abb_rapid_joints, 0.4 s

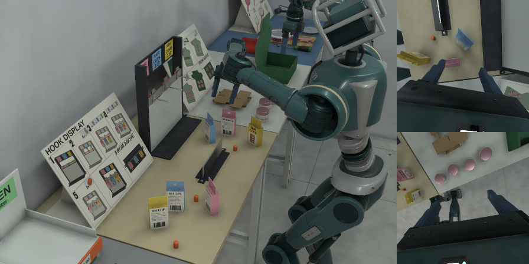R joints 148 67 -121 115 -64 100 -135, 361 -313 304, 6 0 -100, 0 -100 0, 110. L joints 103 -4 -105 64 -83 100 -33, 502 -3 161, 5 36 -93, 99 -14 0, 79. Torso joints 370. Base. Camera -327 1545 1056, 45 -73 -52, -85 -52 1
T_ROB_R: MoveAbsJ [148.1,66.9,-121.0,114.9,-63.6,100.0,-135.0], vmax, fine, tool0;
T_ROB_R: g_MoveTo 110.0;
T_ROB_L: MoveAbsJ [103.1,-4.2,-104.6,64.5,-82.7,99.8,-32.8], vmax, fine, tool0;
T_ROB_L: g_MoveTo 79.5;
Set_torso [370.4];
Set_base [0.0,0.0,0.0];

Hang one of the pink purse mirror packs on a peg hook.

T_ROB_L: MoveAbsJ [100.9,-3.5,-103.9,66.7,-79.0,99.9,-15.5], vmax, fine, tool0;
Set_base [-0.1,0.0,0.0];
